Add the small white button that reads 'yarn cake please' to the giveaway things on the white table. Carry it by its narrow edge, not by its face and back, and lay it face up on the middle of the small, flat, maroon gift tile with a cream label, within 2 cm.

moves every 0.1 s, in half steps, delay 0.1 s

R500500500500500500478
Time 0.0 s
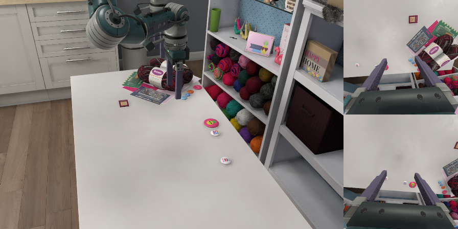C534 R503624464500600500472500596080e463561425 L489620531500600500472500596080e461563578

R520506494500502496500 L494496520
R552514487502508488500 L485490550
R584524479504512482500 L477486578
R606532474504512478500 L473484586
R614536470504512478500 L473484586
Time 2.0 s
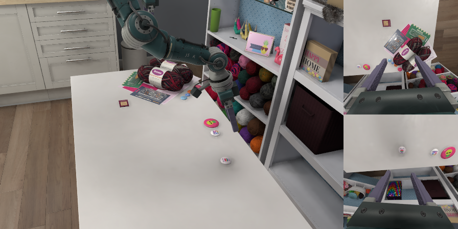C534 R551646451534594502492500600058e480568443 L477614571500600500472500596080e439553612

R500558500e504548508 L500560500e498552498
R500556500e504548508 L500556500e498550498
R500550500e502546504 L500550500e500546500
R500542500e500544498 L500542500e500544502
R500542500e500544498 L500544500e500544500
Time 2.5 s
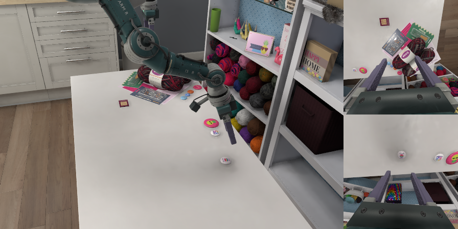C534 R551660451534594503492500600058e480579444 L477628572500600500472500596080e439564611

R500544500e500544500 L498544500e500544500
R500546500e502546500 L500544500e500546500
R500544500e500546500 L500544500e500546500
R500542498e500544498 L500542500e500544500
R500542500e500544498 L500542500e500544500
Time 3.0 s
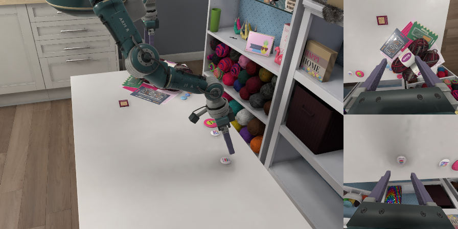C534 R551670451534594502492500600058e480590444 L477638572500600500472500596080e439575611

R500544500e500546500 L500544500e500544500
R500544500e500546500 L500544500e502544500
R500536500e498544494 L500536500e502540502
R500522500e496534492 L500522500e502532502
hold
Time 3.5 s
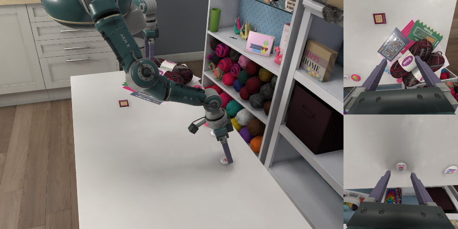C534 R551680451534594502492500600058e480600443 L477648572500600500472500596080e439585612

R500502500
hold
hold
hold
R500516500
R502530500500500500494
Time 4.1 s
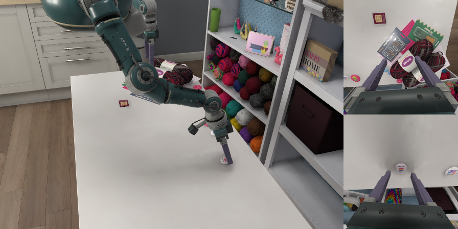C534 R551680451534594502492500600058e480602443 L477648572500600500472500596080e439587612

R500532502
R500520502
R500510500
hold
hold
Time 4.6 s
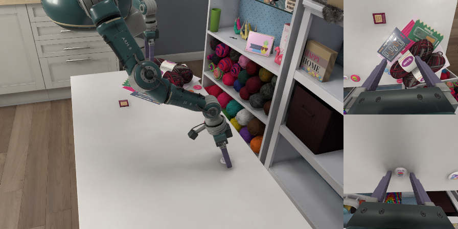C534 R551685451534594503492500600052e482603446 L477648571500600500472500596080e439587612

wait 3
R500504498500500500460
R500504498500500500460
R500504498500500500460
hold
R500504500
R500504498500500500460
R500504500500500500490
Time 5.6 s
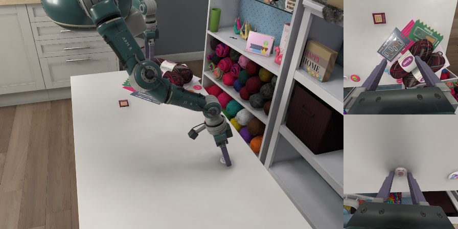C534 R551685451534594503492500600037e482603446 L477648572500600500472500596080e439587612

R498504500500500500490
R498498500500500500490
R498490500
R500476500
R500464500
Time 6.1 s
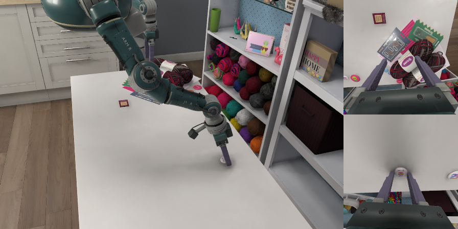C534 R551684451534594503492500600037e482603446 L477648572500600500472500596080e439587612

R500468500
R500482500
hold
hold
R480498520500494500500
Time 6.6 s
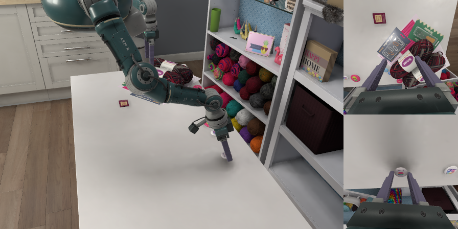C534 R551679451534594503492500600038e480602442 L477648572500600500472500596080e439587612

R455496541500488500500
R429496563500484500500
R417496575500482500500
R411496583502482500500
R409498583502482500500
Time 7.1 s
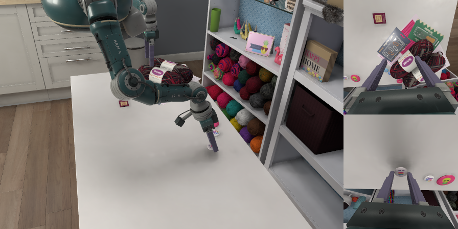C534 R538678463534594506482501598037e470605439 L477648572500600500472500596080e439587612

R409498583502484502500
R409498583500484502500
R411500583500482500500
R409500583500482500500
R409500583500482500500
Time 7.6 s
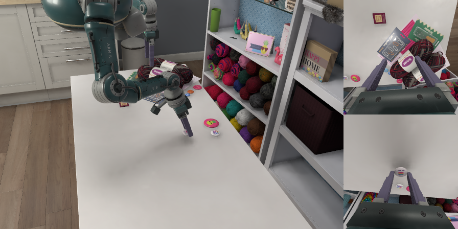C534 R516677483533594511468500595037e458609439 L477648572500600500472500596080e439587612

R409500583500484502500
R411500583502484502500
R409500583502482500500
R409502583500482500500
R409502583500482500500e463510541
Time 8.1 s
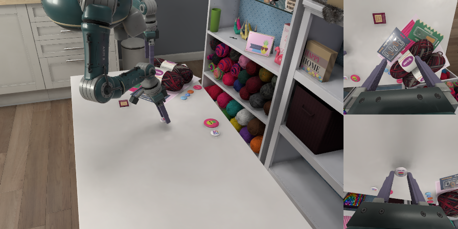C534 R495677502531594515455500589037e447612447 L477648572500600500472500596080e439587612

R409504583500484502500e467508544 L500500500
R409504581502484502500
R411504581502482500500
R409504583500482500500
R409508583500482500500
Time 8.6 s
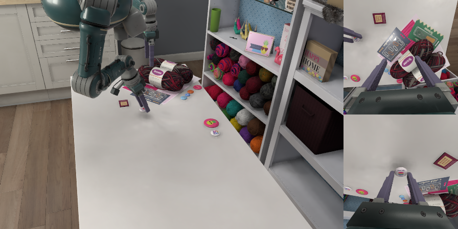C534 R473678522528594520443500582037e438614457 L477648571500600500472500596080e439587612

R411508581500484502500
R419512573502482502500
R429514561502482500500
R447518547500482500500
R464518531500484500500
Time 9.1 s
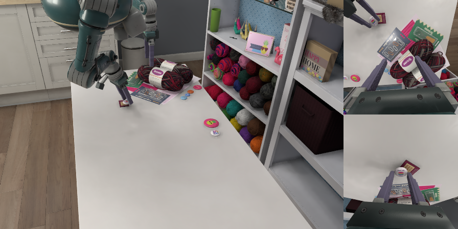C534 R454681540525594524432500573037e431613471 L477648571500600500472500596080e439587612

R482518518
R492514506
R498508500
hold
R502502498
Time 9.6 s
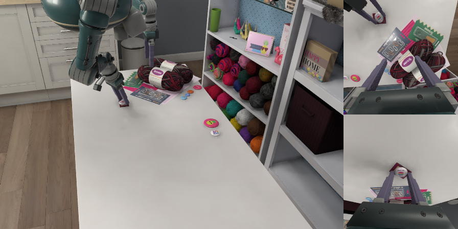C534 R450684543524594525428500569037e431613475 L477648571500600500472500596080e439587612

hold
hold
hold
R500500500500500500513
hold
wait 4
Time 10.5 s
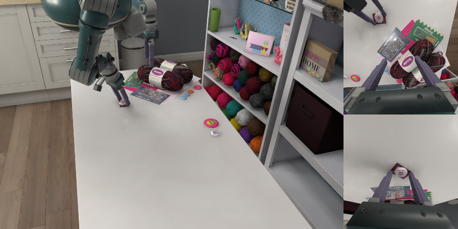C534 R450684543524594525428500569050e431613475 L477648571500600500472500596080e439587612

R500498500
R498488498
R496474494500500500530
R488456486
R482446476
R473442462e479494456
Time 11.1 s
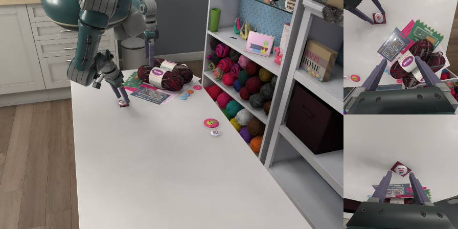C534 R449680542524594525428500569051e429612472 L477648571500600500472500596080e439587612

R467444451e477490448
R465454447
R469466454
R480482470
hold
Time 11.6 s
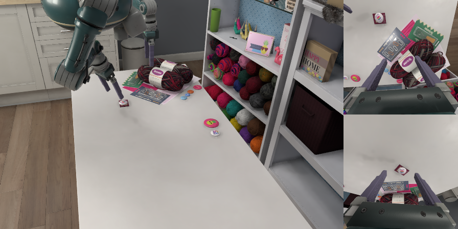C534 R443668532524594525428500569080e424610461 L477648571500600500472500596080e439587612

hold
hold
R500500500
hold
hold
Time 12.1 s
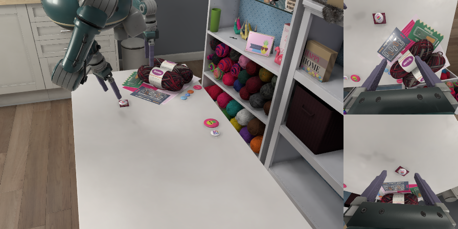C534 R441667530524594525428500569080e423609459 L477648571500600500472500596080e439587612

hold
hold
hold
hold
hold
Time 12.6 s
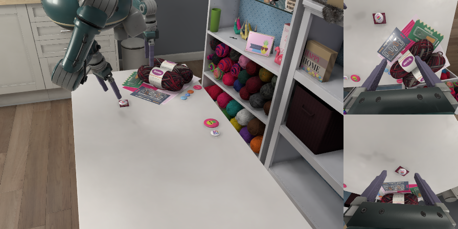C534 R441667530524594525428500569080e423609459 L477648571500600500472500596080e439587612

done
